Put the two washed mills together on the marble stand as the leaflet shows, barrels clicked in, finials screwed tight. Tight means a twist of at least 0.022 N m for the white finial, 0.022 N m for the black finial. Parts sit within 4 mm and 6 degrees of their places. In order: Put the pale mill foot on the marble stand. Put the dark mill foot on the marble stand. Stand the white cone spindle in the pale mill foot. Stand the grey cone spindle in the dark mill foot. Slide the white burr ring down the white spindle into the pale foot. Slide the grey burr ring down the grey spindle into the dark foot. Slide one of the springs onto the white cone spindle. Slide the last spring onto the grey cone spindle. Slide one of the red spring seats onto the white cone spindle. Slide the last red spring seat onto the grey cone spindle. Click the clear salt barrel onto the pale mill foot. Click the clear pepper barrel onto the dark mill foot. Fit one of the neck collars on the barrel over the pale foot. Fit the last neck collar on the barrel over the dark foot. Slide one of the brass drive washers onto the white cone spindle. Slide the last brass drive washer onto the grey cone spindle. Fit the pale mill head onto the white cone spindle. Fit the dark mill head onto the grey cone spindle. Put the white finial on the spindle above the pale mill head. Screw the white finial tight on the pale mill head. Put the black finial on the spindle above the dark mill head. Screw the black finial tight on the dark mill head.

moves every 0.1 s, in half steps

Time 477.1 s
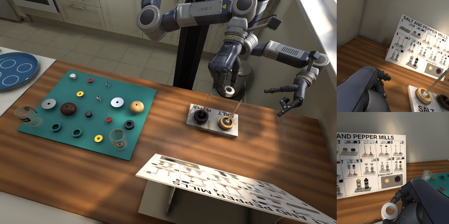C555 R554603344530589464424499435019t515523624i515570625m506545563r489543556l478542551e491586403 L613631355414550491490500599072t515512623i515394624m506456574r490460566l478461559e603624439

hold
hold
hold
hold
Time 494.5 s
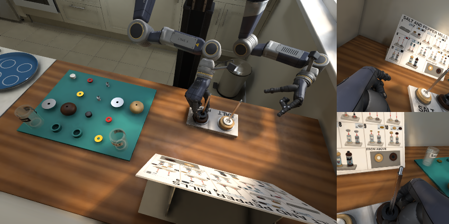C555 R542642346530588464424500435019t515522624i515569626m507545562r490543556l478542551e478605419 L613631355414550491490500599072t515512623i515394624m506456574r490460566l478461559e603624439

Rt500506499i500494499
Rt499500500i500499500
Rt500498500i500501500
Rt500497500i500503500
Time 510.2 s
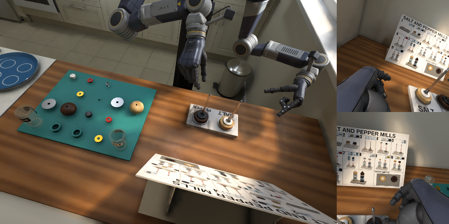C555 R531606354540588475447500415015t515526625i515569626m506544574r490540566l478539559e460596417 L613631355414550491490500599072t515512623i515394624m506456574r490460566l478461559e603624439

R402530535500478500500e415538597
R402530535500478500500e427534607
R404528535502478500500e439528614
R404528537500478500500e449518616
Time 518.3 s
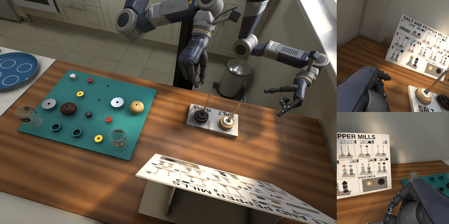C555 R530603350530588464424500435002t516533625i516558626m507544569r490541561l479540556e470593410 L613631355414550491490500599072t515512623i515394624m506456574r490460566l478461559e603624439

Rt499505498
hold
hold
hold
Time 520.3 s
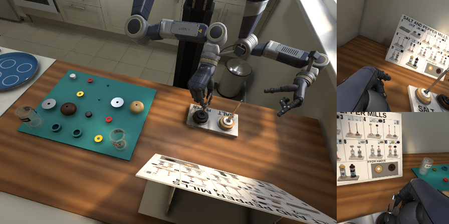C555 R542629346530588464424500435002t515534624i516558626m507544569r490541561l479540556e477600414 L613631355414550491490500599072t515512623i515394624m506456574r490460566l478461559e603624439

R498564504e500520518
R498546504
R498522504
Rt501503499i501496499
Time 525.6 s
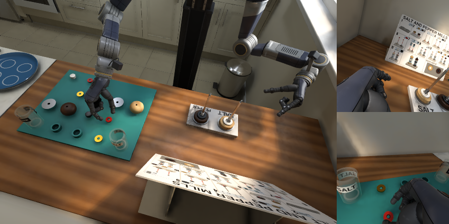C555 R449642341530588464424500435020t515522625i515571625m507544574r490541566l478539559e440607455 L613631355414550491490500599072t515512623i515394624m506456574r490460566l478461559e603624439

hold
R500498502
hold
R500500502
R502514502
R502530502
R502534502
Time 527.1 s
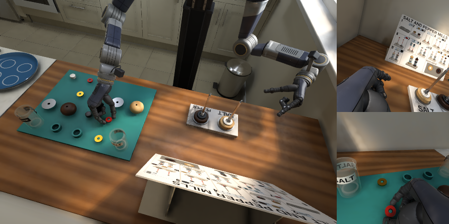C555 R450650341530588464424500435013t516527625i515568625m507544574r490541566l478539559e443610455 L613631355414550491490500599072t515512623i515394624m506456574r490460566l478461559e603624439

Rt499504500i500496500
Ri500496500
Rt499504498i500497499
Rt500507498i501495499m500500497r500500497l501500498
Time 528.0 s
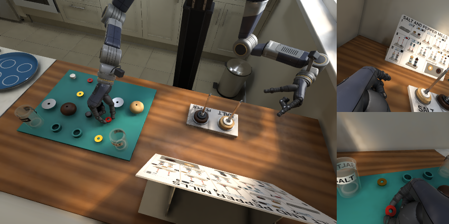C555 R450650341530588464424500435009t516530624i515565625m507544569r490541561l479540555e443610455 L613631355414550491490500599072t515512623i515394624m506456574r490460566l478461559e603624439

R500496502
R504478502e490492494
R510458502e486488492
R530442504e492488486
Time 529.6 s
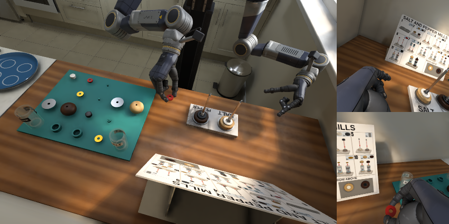C555 R508615344530588464424500435009t516531624i515565625m507544569r490541561l479540556e455601424 L613631355414550491490500599072t515512623i515394624m506456574r490460566l478461559e603624439

R594462507e560470438
R594460509e566468442
R596462507e570466447
R596468505e576466453
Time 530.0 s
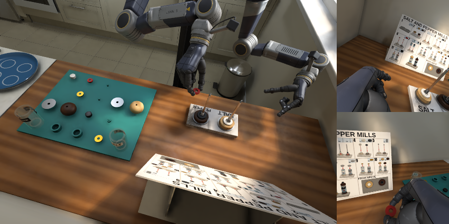C555 R532606345530588464424500435009t516531624i515565625m507544569r490541561l479540556e469594411 L613631355414550491490500599072t515512623i515394624m506456574r490460566l478461559e603624439

R596476501e578468461
R592488497t500506499i501494499m500500498r500500498l500500499e578472471
R584500495t500507498i501493498m500500497l500501498e572476481
R566506492t500508498r500501497e556482490
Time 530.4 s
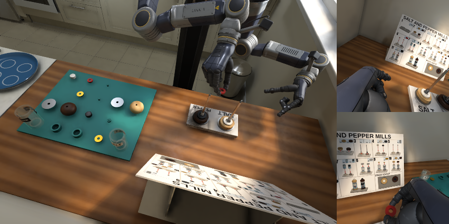C555 R552605344530589464424500435008t516531624i515564625m507544567r490541559l478541554e486588404 L613631355414550491490500599072t515512623i515394624m506456574r490460566l478461559e603624439

R544510494t500509498i501492498m500500497l500501498e538490496
R520506498t500507498i501493498r499501498l500501498
Rt500504499i501496499l500500499
R498498502m499500501r500500501l501499501
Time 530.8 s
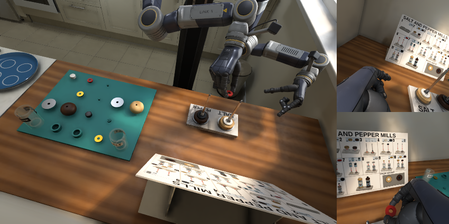C555 R556606343530588464424500435008t516531624i515564625m507544564r490542557l478542552e491586404 L613631355414550491490500599072t515512623i515394624m506456574r490460566l478461559e603624439

Rm499500502r500499502l501499502
Rm500500503r500499502
hold
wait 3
R496500504
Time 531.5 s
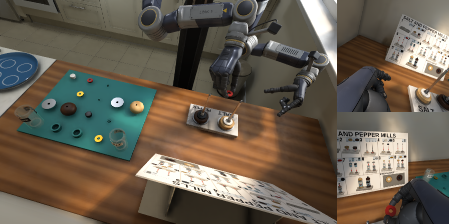C555 R556606343530588464424500435009t516531624i516565625m507544567r490541560l479541554e491586404 L613631355414550491490500599072t515512623i515394624m506456574r490460566l478461559e603624439

hold
R496498502
hold
hold
hold
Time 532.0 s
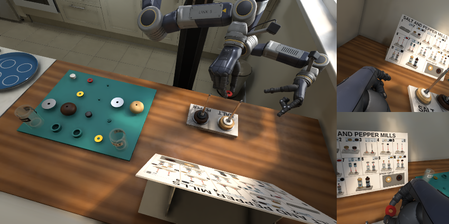C555 R555606343530588464424500435009t516531624i516565625m507544567r490541560l479541554e491587404 L613631355414550491490500599072t515512623i515394624m506456574r490460566l478461559e603624439

R514502500
R532504496
R542504492
R544504492
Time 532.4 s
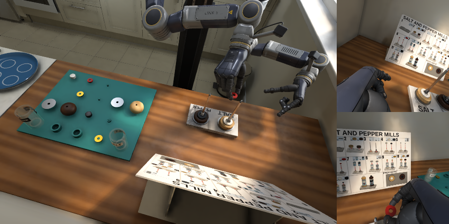C555 R561607342530588464424500435009t516531624i516565625m507544567r490541560l479541554e497585404 L613631355414550491490500599072t515512623i515394624m506456574r490460566l478461559e603624439

R538504492
R528504494
R514510498
R504516502
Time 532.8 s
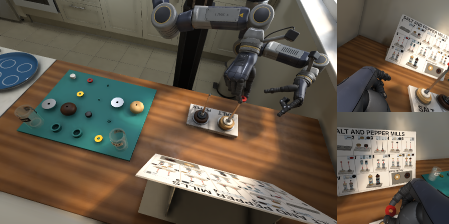C555 R568609340530588464424500435009t516531624i516565625m507544567r490541560l479541554e503583404 L613631355414550491490500599072t515512623i515394624m506456574r490460566l478461559e603624439

R498520504
R498522504
R498530502e496506502
R498538502
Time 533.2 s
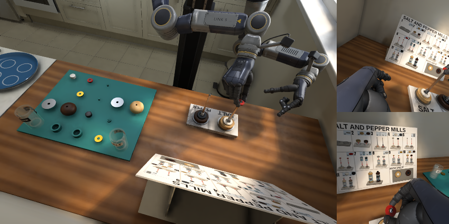C555 R568615340530588464424500435009t516531624i516565625m507544567r490541560l479541554e502585405 L613631355414550491490500599072t515512623i515394624m506456574r490460566l478461559e603624439

R496552502
R498566504
R498574504
R500570502t501504499i500496499r500500501l500500501
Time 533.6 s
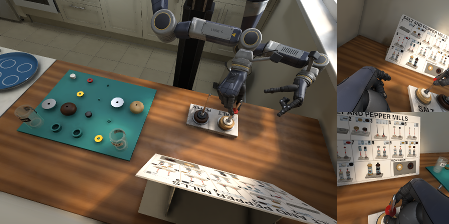C555 R568628340530588464424500435009t516531624i516565625m507544567r490541560l479541554e502591408 L613631355414550491490500599072t515512623i515394624m506456574r490460566l478461559e603624439

R500556502
R498538504
R498520504
Rt500503499i500497499
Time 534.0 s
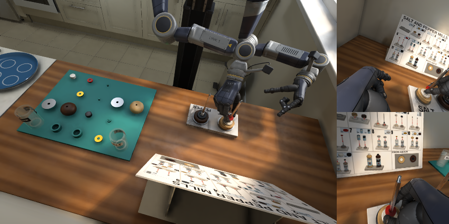C555 R568638340530588464424500435009t516531624i515565625m507544567r490541560l478541555e503594410 L613631355414550491490500599072t515512623i515394624m506456574r490460566l478461559e603624439

R498498502t500501500i500499500
Rt500499500i500501500
Rt500498500i500502500
Rt500497500i500503500
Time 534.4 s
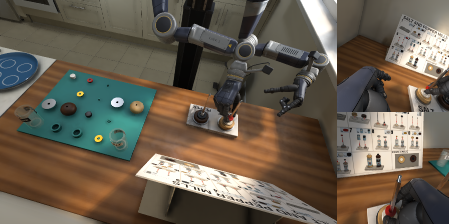C555 R568638340530588464424500435011t516529624i515566625m507544568r490541560l478541555e503594410 L613631355414550491490500599072t515512623i515394624m506456574r490460566l478461559e603624439

R498498502t500496500i500504500
Rt500494500i500504500m500500502r500500502l500500502
Rt499495500m500499504r500499503l501499503
Rm500499505r500498503
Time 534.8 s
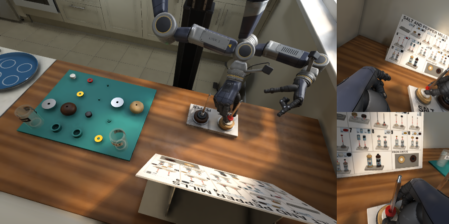C555 R568638340530588464424500435019t516523624i515571625m507544570r490541562l478540557e503594410 L613631355414550491490500599072t515512623i515394624m506456574r490460566l478461559e603624439

Ri500501500m500500504r500499503l501499502
hold
Rl500500501
Rr500500501l500500501
Rm499500501
hold
R498494502
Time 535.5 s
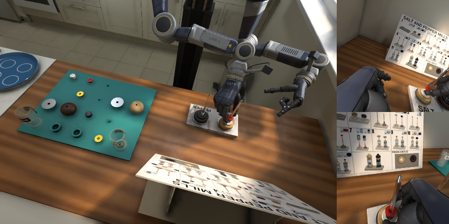C555 R568638340530588464424500435020t515522624i515572625m506544574r490540566l479539560e503594410 L613631355414550491490500599072t515512623i515394624m506456574r490460566l478461559e603624439

R498476502e498488490
R498454502e496480486
R500428504e498476484
R498408504e500470480
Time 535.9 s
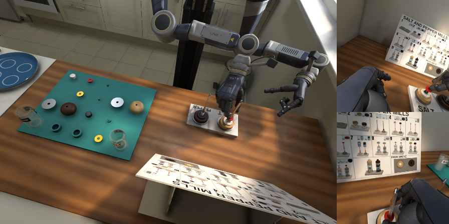C555 R568629340530588464424500435020t515522624i515572625m506544574r490540566l479539560e502590408 L613631355414550491490500599072t515512623i515394624m506456574r490460566l478461559e603624439

R498398504e502464478
R492394504e502460478
R472402512e484470482
R450418520e460484486
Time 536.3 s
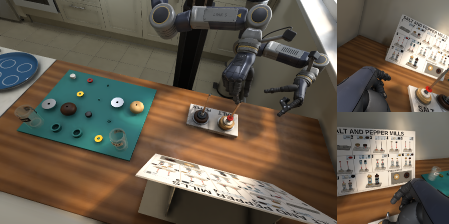C555 R566607341530588464424500435020t515522624i515572625m506544574r490540566l479539560e500583403 L613631355414550491490500599072t515512623i515394624m506456574r490460566l478461559e603624439

R424454529500492500500
R404490533500482500500
R396514535500480500500e388550529
R398524537500480500500e388548543
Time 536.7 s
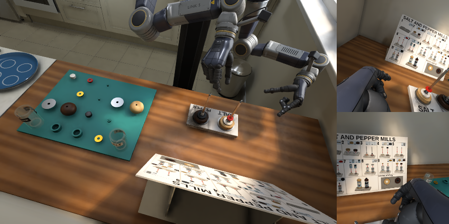C555 R547602347534588467431500428020t515522624i515572625m506544574r490540566l479539560e480589406 L613631355414550491490500599072t515512623i515394624m506456574r490460566l478461559e603624439

R402528537500478500500e394548557
R402526537502478500500e399548571
R400526537502478500500e405544583
R398526537500480502500e413540595
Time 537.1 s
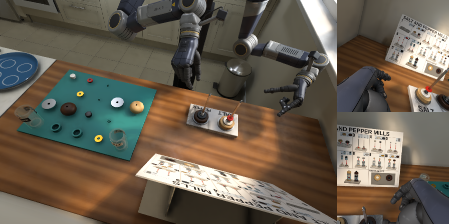C555 R525608355539588474444500417020t515522624i515572625m506544574r490540566l479539560e458600421 L613631355414550491490500599072t515512623i515394624m506456574r490460566l478461559e603624439

R398526537500480502500e423536607
R400526535500480500500e435530616
R400526535500480500500e447526620
R398524537500480500500e459518618
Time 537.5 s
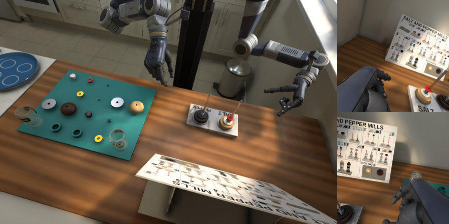C555 R504614363542588479457499410020t515522624i515572625m506544574r490540566l479539560e443607446 L613631355414550491490500599072t515512623i515394624m506456574r490460566l478461559e603624439

R398524537502478500500e467508614
R398526535502478500500e473496604
R396526535500480500500e477488594
R396526535500480502500e479482584
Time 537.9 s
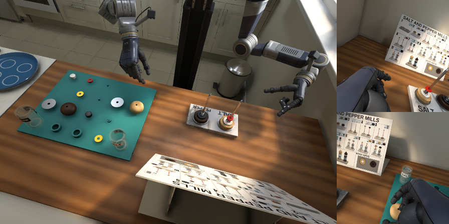C555 R485618370545588486471500404020t515522624i515572625m506544574r490540566l479539560e437607469 L613631355414550491490500599072t515512623i515394624m506456574r490460566l478461559e603624439

R398526537500480502500e481478570
R400526537500478500500
R400524537500478500500
R400524535500478500500
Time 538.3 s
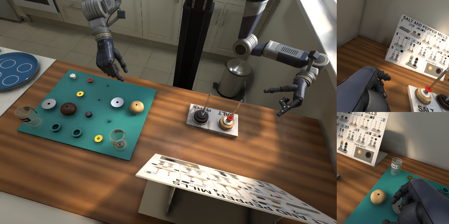C555 R460625378547588494488499401020t515522624i515572625m506544574r490540566l479539560e434603483 L613631355414550491490500599072t515512623i515394624m506456574r490460566l478461559e603624439

R402526535502480500500
R404524535500482502500
R404524537500488502500e488482510
R404526539e490484510
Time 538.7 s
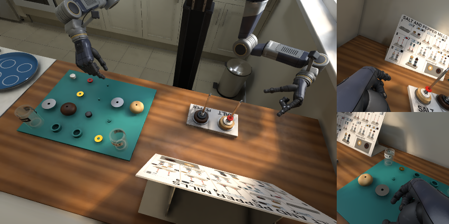C555 R438631386547588500500500400020t515522624i515572625m506544574r490540566l479539560e432599486 L612631355414550491490500599072t515512623i515394624m506456574r490460566l478461559e603624439

R408532537e492488504
R418538531e494494498
R440542524e496500492
R466540514e500504492
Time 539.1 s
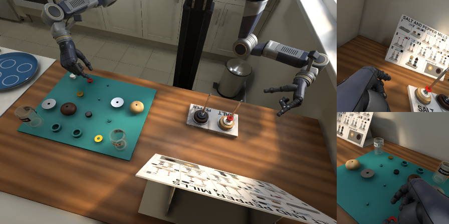C555 R420639393547588500500500400020t515522624i515572625m506544574r490540566l479539560e431598486 L612631355414550491490500599072t515512623i515394624m506456574r490460566l478461559e603624439

R486524508
R496508504
hold
hold
hold
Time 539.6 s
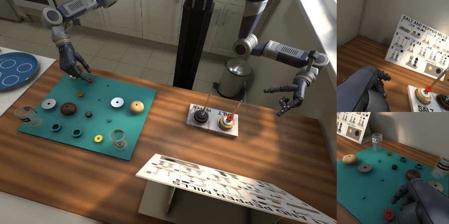C555 R418642393547588500500500400020t515522624i515572625m506544574r490540566l479539560e431598486 L612631355414550491490500599072t515512623i515394624m506456574r490460566l478461559e603624439

hold
R504498500
hold
R504498500
hold
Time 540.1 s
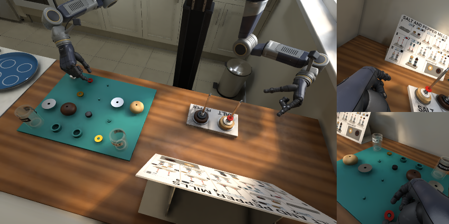C555 R419642393547589500500500400020t515522624i515572625m506544574r490540566l479539560e431598486 L612631355414550491490500599072t515512623i515394624m506456574r490460566l478461559e603624439

hold
hold
R500514500
R500530500
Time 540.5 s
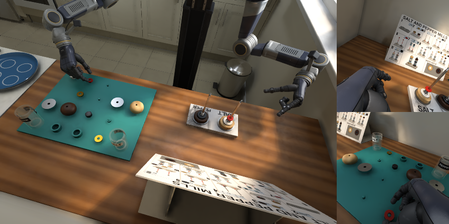C555 R419644393547589500500500400020t515522624i515572625m506544574r490540566l479539560e431599485 L612631355414550491490500599072t515512623i515394624m506456574r490460566l478461559e603624439

R500534500
R500530500
R500518502
R502504502
